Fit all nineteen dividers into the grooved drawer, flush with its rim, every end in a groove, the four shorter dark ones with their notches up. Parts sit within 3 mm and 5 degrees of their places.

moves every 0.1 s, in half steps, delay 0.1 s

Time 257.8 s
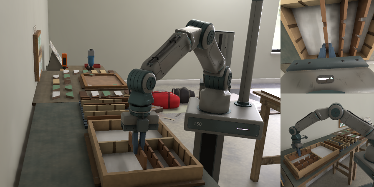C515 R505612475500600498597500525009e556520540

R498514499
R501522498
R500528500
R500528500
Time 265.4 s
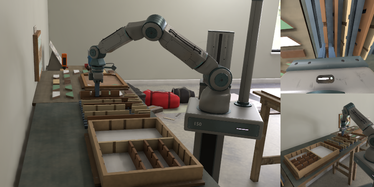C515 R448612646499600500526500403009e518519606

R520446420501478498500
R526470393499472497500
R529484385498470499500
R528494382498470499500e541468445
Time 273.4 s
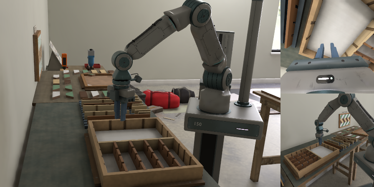C515 R486607540501600500571499430022e556500562

R494500600502542501500e501486523
R494502600503542499500e498490520
R493504597500542500500e493492521
R492512595500540500500
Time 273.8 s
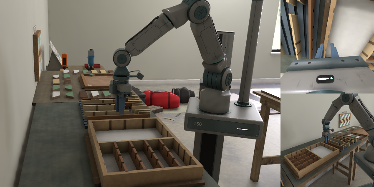C515 R485607560500600500547500412022e556497568

R493518586500536500500
R498524561501526498500
R498528531500514500500
R500524509502506501500
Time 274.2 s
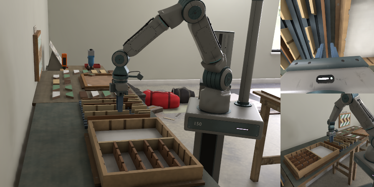C515 R483611575501600499526499403022e552497572

hold
hold
hold
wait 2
R500512500
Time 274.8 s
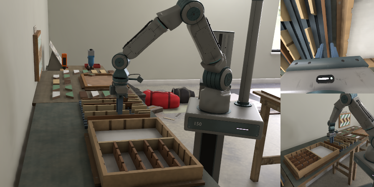C515 R483613575500600500525500403022e551498571

R500526500501498498500
R500536500
R500534500
R502528501
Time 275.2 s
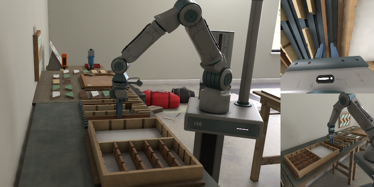C515 R483618575501600501526500403022e548500570

R500522500
R500514500
hold
hold
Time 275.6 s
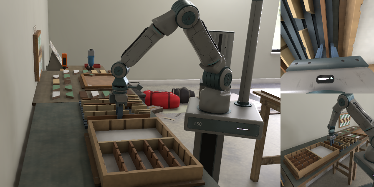C515 R483622575501600501526500403022e546502569

R500500500500500500479
hold
hold
hold
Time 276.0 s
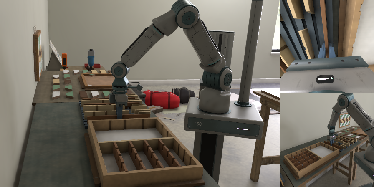C515 R483622575501600501526500403009e546502569

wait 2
R500482500
R500460500
R501432498
R502416492
R510424462
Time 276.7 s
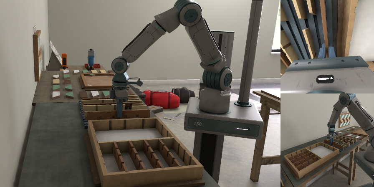C515 R483615575501600501526500403009e549499571

R519446430500500500500
R528470403
R530482395
R532492392
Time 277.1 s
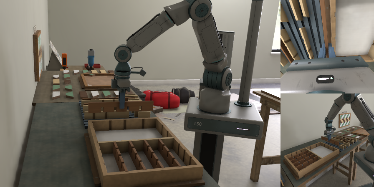C515 R487603563500600501526500403009e559495569

R531498389499500502500
R529500388
R531500389e526518455
R531500389e522520453
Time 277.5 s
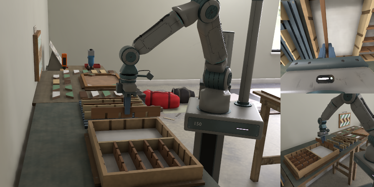C515 R493602541500600501525501403009e564496562

R531500389e521522455
R531498389e518524457
R530500391e518528457
R530500391497500501500e516530456
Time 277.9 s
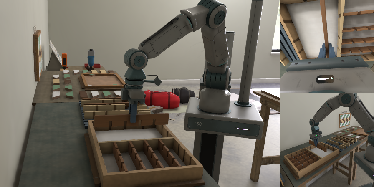C515 R500602519500600501525501403009e569501552

R531500389
R533500390
R531502389
R530504391
